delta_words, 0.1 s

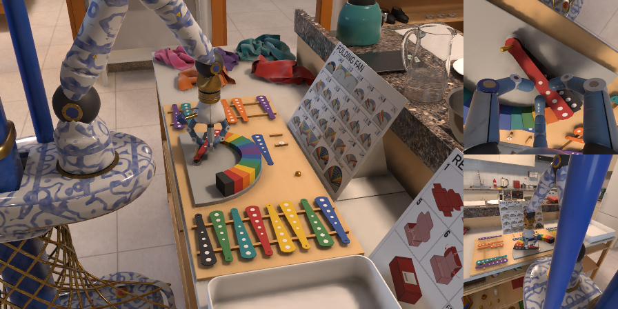R -77 735 1246, -4 100 1, -12 -2 99, 25, tips 0 -21 132, 20 10 132, -17 8 132. Base. Camera 1573, -1 52 85, 100 2 0

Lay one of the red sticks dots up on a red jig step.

R down 4 near 1 tipaway 0 close 14t500502499i495499498m503500499 B500500500
